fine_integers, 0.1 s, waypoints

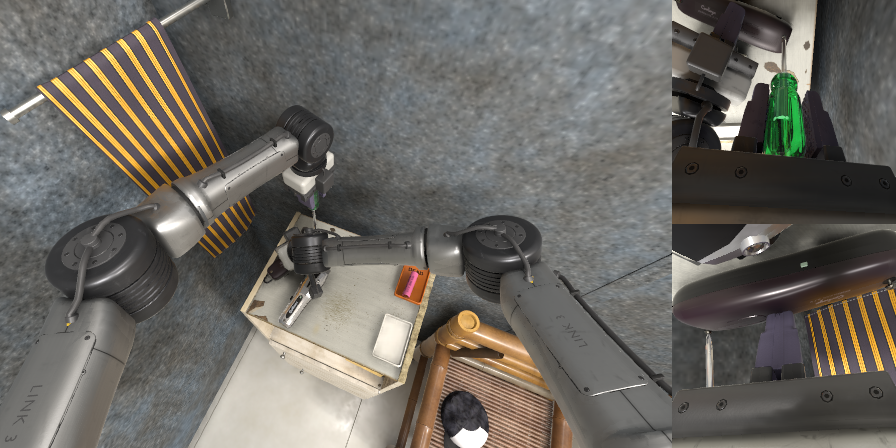R 588 30 53, 53 24 -82, -41 91 0, 0. L 627 -31 200, 0 -1 -100, 69 -73 0, 28. Base. Head -10 60. Camera 226 -12 767, 49 -9 -87, -17 -98 0
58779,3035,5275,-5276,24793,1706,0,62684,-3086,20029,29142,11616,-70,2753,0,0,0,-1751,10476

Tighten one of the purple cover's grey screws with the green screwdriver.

58686,2958,4958,-5195,24820,1640,0,62687,-3125,20006,25252,18674,-166,0,35,6,0,-1747,10475
